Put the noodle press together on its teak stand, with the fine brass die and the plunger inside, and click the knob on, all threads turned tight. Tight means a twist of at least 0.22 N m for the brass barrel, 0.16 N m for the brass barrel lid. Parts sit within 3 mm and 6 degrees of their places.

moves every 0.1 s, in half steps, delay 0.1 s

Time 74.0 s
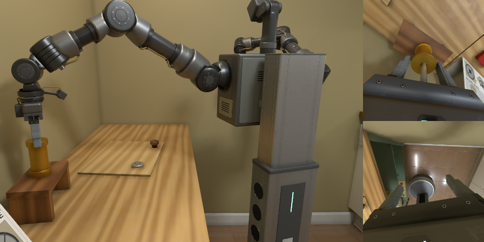C514 R593553671500600500596500529110e640473631 L393565443500600500553500415067e451470476

L500500500500392500500
L502498500500392500500
L502500502500392500500
L500500500500392500500
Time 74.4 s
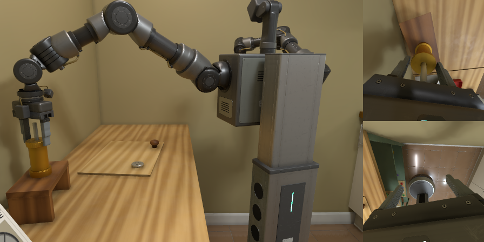C514 R593553671500600500596500529110e640473631 L393565443500600500597500476067e453470471

L500500500500390500500e503506485
L500498500500392500500
L500498500500390500500
L502500500500392500500
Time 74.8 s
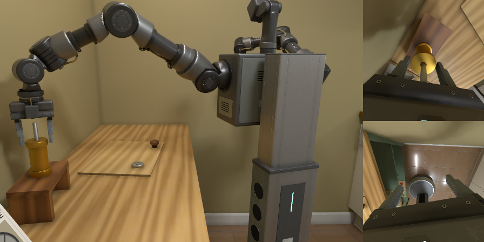C514 R593553670500600500596500529110e640473631 L393565443499600500585501552067e455471468

L502500500500392500500
L500500500500392500500
L500500500502392498500
L500500500502392498500
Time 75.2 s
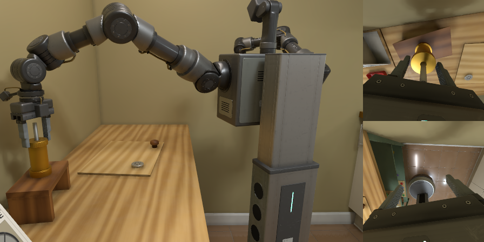C514 R593553670500600500596500529110e640473631 L393565443499600500524500597067e455475463

L500500500500392500500e498518488
L500500500498416500500
L502500500500456500500
L502500502500488500500
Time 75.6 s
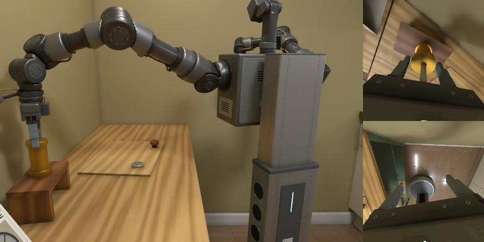C514 R593553670500600500596500529110e640473631 L393565443500600500458500591067e455479461

L500500500
L500500500500502500460
L500500500500502500460
L500498500500500500460
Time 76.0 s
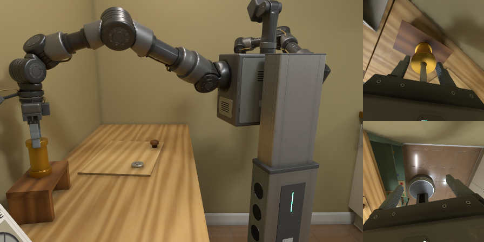C514 R593553671500600500596500529110e640473631 L393565443500600500457500590060e455479460

L500498500500500500490
L500498500500524500490
L500498500500566500490
L500498500500596500500
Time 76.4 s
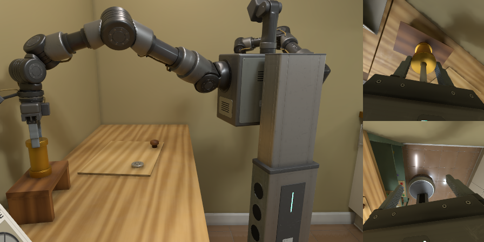C514 R593553670500600500596500529110e640473631 L393565443500600500468500595060e455479461

L500498500500606500500
L500498500500608500500
L500498500500610500500
L500498500500610500500
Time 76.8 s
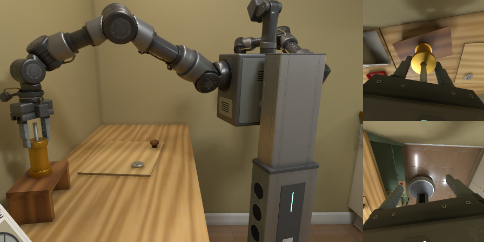C514 R593553670500600500596500529110e640473631 L393565443500600500543500590060e455475463

L500498500500608500500
L500498500500608500500
L500498502500608500500e493486528
L500498502500610500500
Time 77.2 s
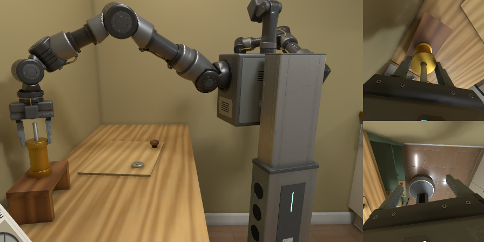C514 R593553670500600500596500529110e640473631 L393565443500600500594500533060e455472467

L500498502500608500500
L500498502500610500500
L500498502500610500500
L502498502500610500500
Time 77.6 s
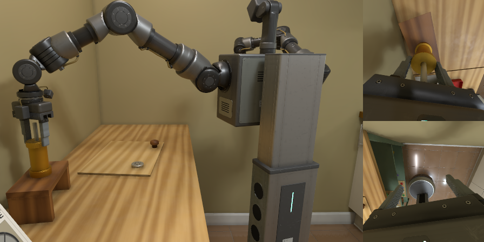C514 R593553670500600500596500529110e640473631 L392565443500600500590500456060e453470472

L502498502500608500500
L502498502500584500500
L502498502500544500500
hold
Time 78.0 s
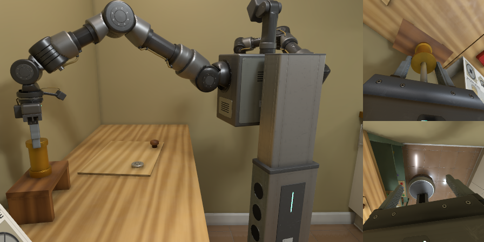C514 R593553670500600500596500529110e640473631 L392565443500600500543500410060e451471476

hold
L502498502500498500510
L502498502500498500507
hold
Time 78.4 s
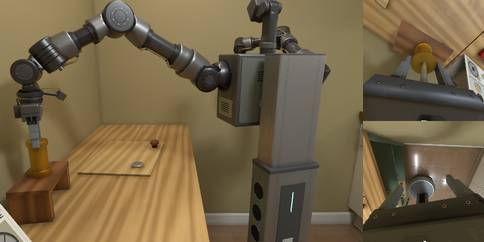C514 R593553670500600500596500529110e640473631 L392565443500600500541500409062e451471476

hold
L500500498500492500500
L500500498500456500500
L500500500500416500500
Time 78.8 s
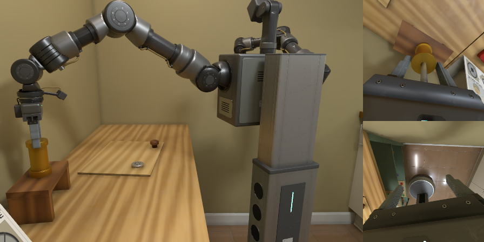C514 R593553671500600500596500529110e640473631 L393565443500600500547500412067e451471476

L500500500500396500500
L502500500500390500500
L502500500500390500500
L500500500500390500500
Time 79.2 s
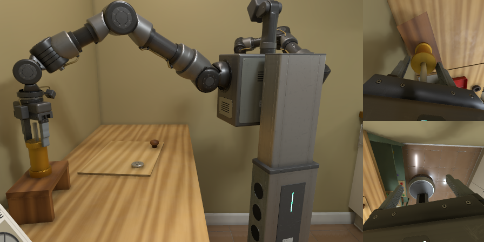C514 R593553671500600500596500529110e640473631 L393565443500600501594500466067e453471472

L500498500500392500500e504502487
L500498500500392498500
L500500500500390498500
L500500502500390500500
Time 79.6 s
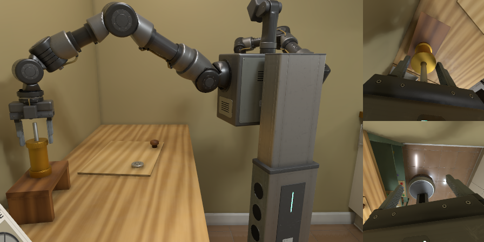C514 R593553671500600500596500529110e640473631 L393565443500600500590500543067e454471468

L500500500500392500500
L502500500500392500500
L500500500500392500500
L500500500500392500500
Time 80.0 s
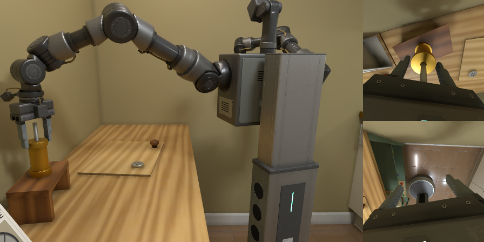C514 R593553670500600500596500529110e640473631 L393565443500600500533500595067e455474464

L500500500500392498500
L500500500500400498500
L500500500500434500500
hold
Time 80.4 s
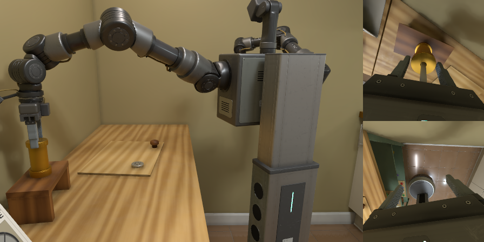C514 R593553671500600500596500529110e640473631 L393565443500600500461500592067e454479460

L502498500
L502498500500500500460
L500500500500500500460
L500500500500500500460
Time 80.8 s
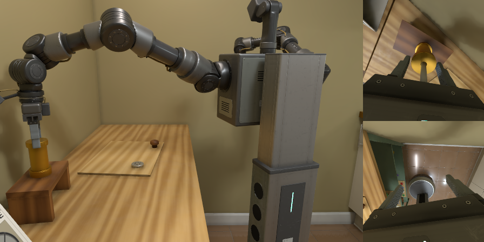C514 R593553671500600500596500529110e640473631 L393565443500600500456500590067e455480460

hold
L500500500500502500490
L500500500500502500490
L500500500500508500490
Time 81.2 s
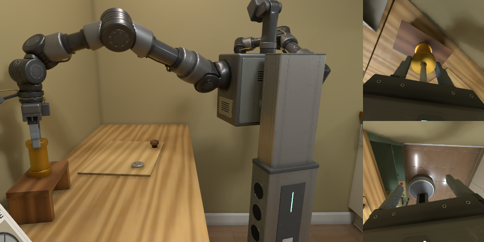C514 R593553671500600500596500529110e640473631 L393565443500600500457500590060e455480460

L500500500500542500500e502484510
L500500500500582500500
L500500500500602500500
L500500500500606500500
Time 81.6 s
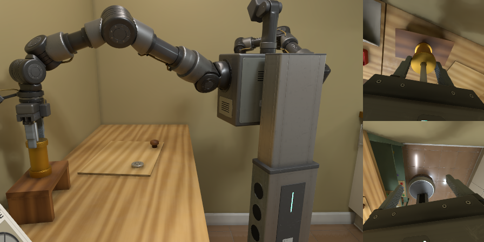C514 R593553671500600500596500529110e640473631 L393565443500600500495500600060e455478461

L500500500500606500500
L500500500500606500500
L500500500500608500500
L500502500500608500500
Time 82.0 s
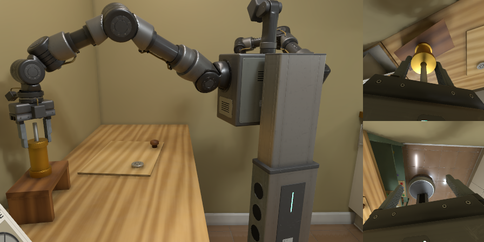C514 R593553670500600500596500529110e640473631 L393565443500600500566500575060e455474465

L500502500500606500500
L500502500500606500500
L500504500498606500500
L500504500498606500500
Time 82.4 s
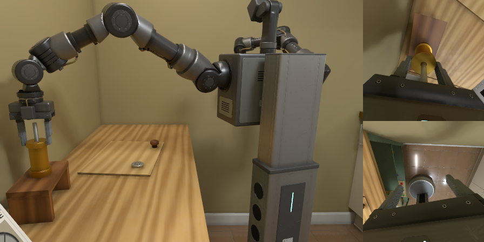C514 R593553670500600500596500529110e640473631 L393565443500600500600500508060e454472468

L500504500500606500500e489496527
L500506502500602500500
L502506500500582500500
L502506500500558500500
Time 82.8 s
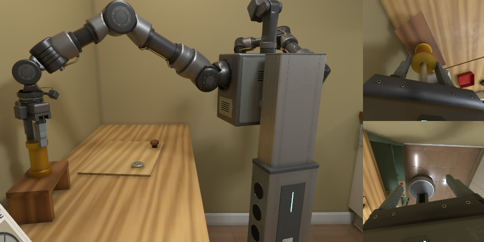C514 R593553671500600500596500529110e640473631 L393566443500600500579500439060e452471473

L502508500500544500500
L500508500500538500500
L500506500500526500500
hold
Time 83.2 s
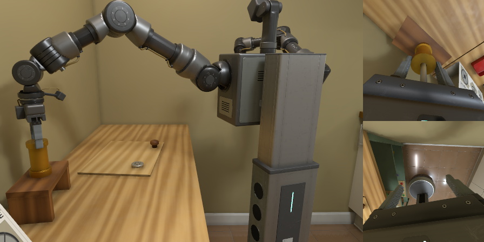C514 R593554671500600500596500529110e640473631 L393566443500600500558500418059e451471475

hold
L500502500500502500510
L500500500500502500513
hold
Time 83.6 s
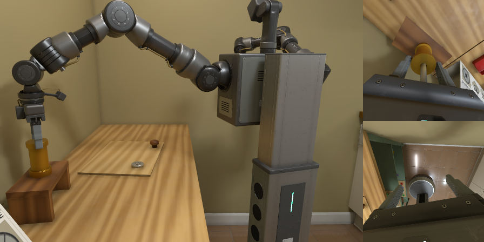C514 R593553671500600500596500529110e640473631 L393566443500600500556500417070e451471475

L500494498
L500476500500498500500
L503456504500496500500
L512450522500494500500
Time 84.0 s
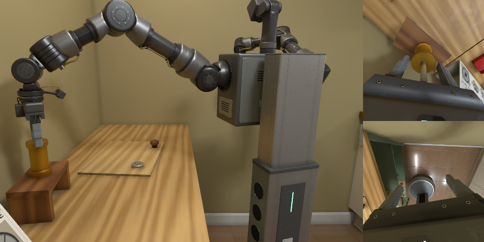C514 R593553670500600500596500529110e640473631 L393563443500600500556500417072e451470476

L527456544500492500497
L540472570500492500500
L551488588500494500500
L557502595502494500500
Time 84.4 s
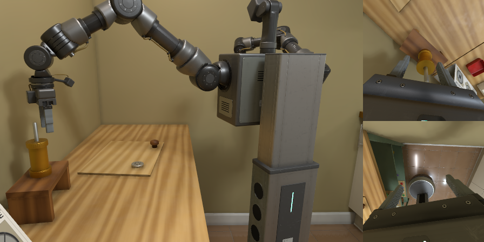C514 R593553670500600500596500529110e640473631 L399556454499600500561500420069e456459482

L557508595502494500500
L555514595502494498500e523464555
L554518593500492498500
L555522595500492500500
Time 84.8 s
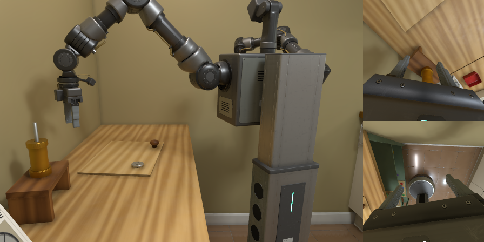C514 R593553670500600500596500529110e640473631 L410558474500600500564500423069e462449493

L555524595500494500500
L555524595502494500500
L554526593502494500500
L554528593502494500500e508492519
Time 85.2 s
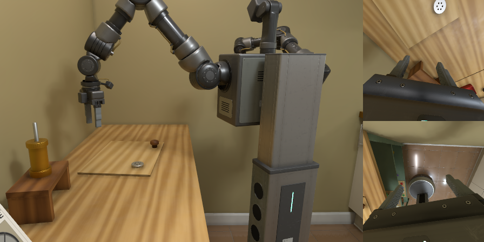C514 R593553671500600500596500529110e640473631 L422563494499600500568500427069e465445503

L554530592500492498500e503498504
L554530593500492498500e496504489
L554530592500494500500e484514479
L554532593502494500500e471526475
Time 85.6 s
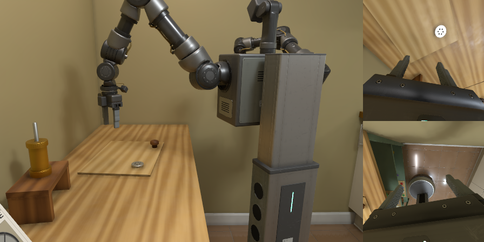C514 R593553671500600500596500529110e640473631 L433569513500600499572500430069e466444505

L554534593502494500500e460538481
L552534590500494500500e450550493
L552534592500494500500e445556509
L552534594502494500500e451550544
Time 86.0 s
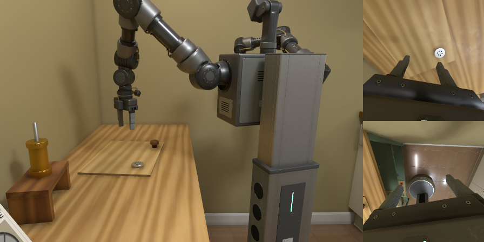C514 R593553670500600500596500529110e640473631 L444576533500600500575500433069e458451502

L552536592502494500500
L552536592500494500500
L554538593500494500500e476544598
L554538592502494500500e481548595
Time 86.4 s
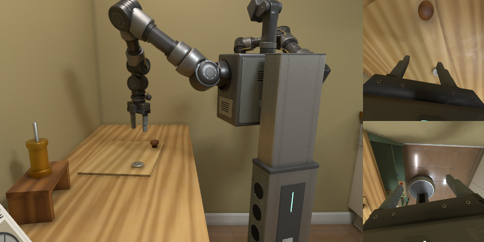C514 R593553670500600500596500529110e640473631 L455584552499600499578500437069e450460516

L552540590502494500500e487552594
L549542584502496500500e491556591
L545544577e495556582
L532540553
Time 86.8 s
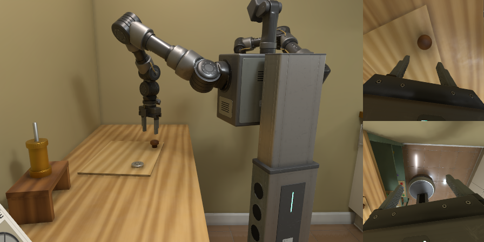C514 R593553670500600500596500529110e640473631 L465593570499600500580500440069e447471536

L517532527
L506518509
hold
hold
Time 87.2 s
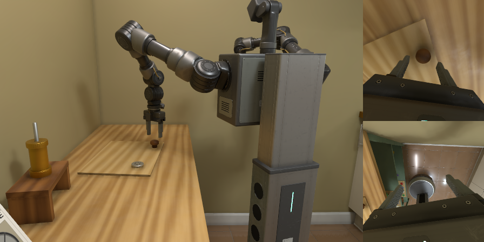C514 R593553671500600500596500529110e640473631 L468598575499600500580500440069e448477547

hold
L498514502500500498490
L498532502
L498546500
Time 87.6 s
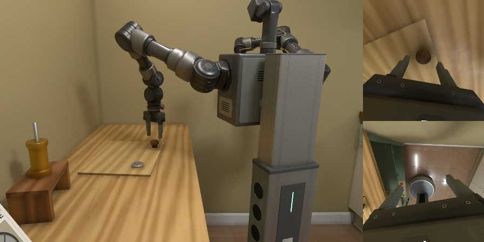C514 R593553671500600500596500529110e640473631 L468600575500600500580500440069e447478547

L500550500
L500542500
L500526500
L500510500
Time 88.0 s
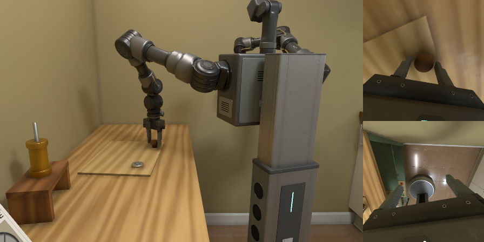C514 R593553671500600500596500529110e640473631 L468610576500600500580500440059e446486551

hold
L500500500
L500500500500500500460
L500500500500500500460
